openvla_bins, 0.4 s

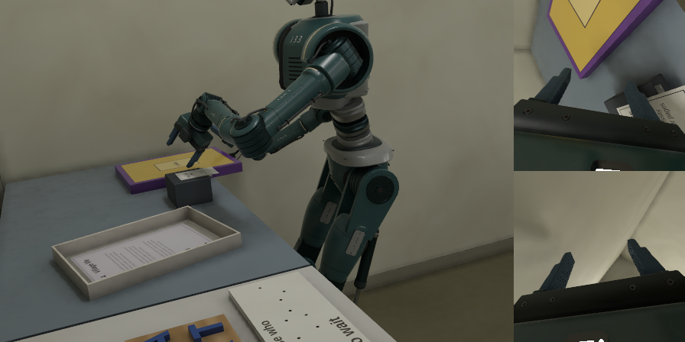R -160 -196 2257, -80 -60 7, -42 47 -78, 85. L -233 -56 1795, -48 63 61, 66 72 -21, 85. Base. Camera 1385, -9 -95 -29

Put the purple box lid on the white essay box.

75 129 86 122 88 85 198 128 127 149 107 158 132 197 128 128 128
